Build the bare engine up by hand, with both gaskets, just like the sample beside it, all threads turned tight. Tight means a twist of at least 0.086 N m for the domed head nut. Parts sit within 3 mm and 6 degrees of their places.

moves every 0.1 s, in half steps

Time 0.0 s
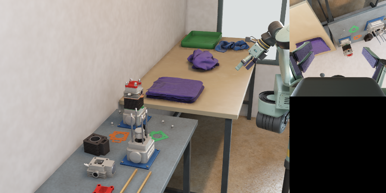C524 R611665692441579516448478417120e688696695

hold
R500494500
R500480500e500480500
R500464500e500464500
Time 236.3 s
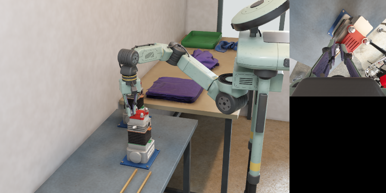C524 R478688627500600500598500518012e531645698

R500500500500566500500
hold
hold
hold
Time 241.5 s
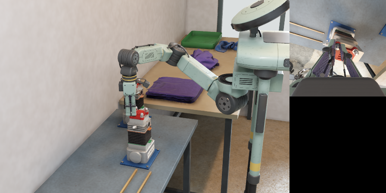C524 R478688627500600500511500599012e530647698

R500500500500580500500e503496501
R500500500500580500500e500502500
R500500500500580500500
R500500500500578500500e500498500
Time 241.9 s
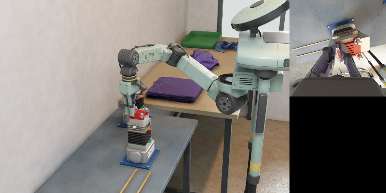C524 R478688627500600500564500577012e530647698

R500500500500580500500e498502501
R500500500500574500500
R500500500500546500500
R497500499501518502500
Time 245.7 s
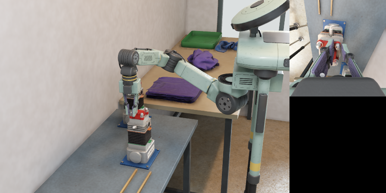C524 R478688627500600500402500518018e525655699

R500500500500484500500
R500498500500538500500
R500500500500576500500e513474501
R500500500500594500500
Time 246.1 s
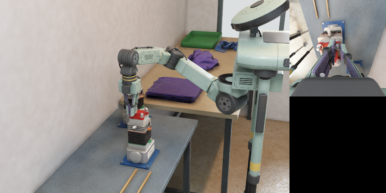C524 R478688627500600500412500548012e527652699

R502500499500592500500e519464498
R502500499500558500500
R499500498500524500500
hold
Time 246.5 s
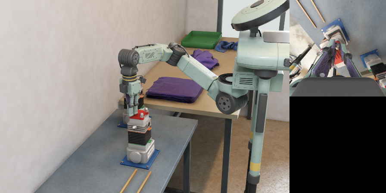C524 R478688628500600500434500575013e530647699

hold
hold
R500500500
hold
hold
hold
R499500498500500500513
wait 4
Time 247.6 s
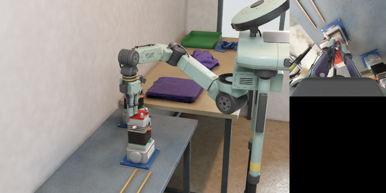C524 R478688628500600500434500575014e530647699

hold
hold
hold
hold
hold
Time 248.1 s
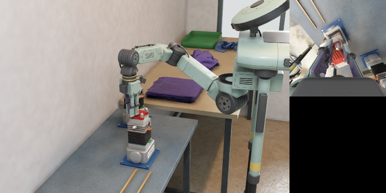C524 R478688627500600500434500575026e530647698

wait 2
R500494500
R502484499499500503500
R510468498498500505500
R522456501498500510534
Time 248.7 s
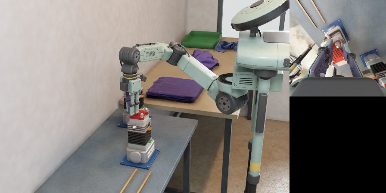C524 R479685627498600500434499575026e531646699

R543446503496500517500e527498528
R561440506495500524500e539500540
R582448508495500528500
R593462510495500528500
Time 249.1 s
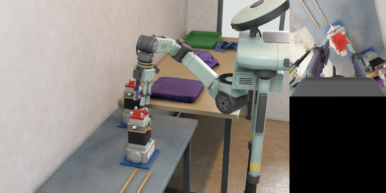C524 R491673628482598497435491576049e540644707

R591478509495500524500
R576490509495500519500
R554498505497500512500
R536502502499500507500e525502518
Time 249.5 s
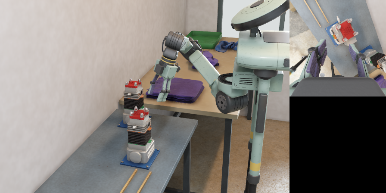C524 R507670630466594494437482576060e551645715

R515502500499500503500
R504502500
hold
hold
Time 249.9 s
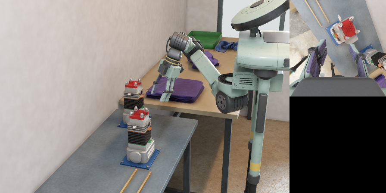C524 R509670630465593493438482576060e552645716

hold
hold
hold
hold
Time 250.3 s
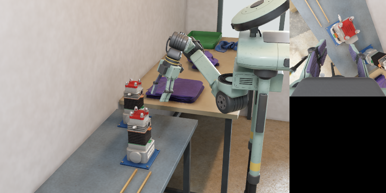C524 R509670630465593493438482576060e552645716

hold
hold
hold
hold
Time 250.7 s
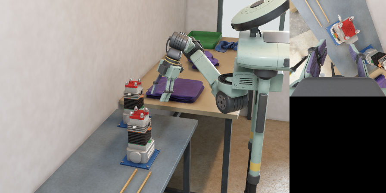C524 R509670630465593493438482576060e552645716

done
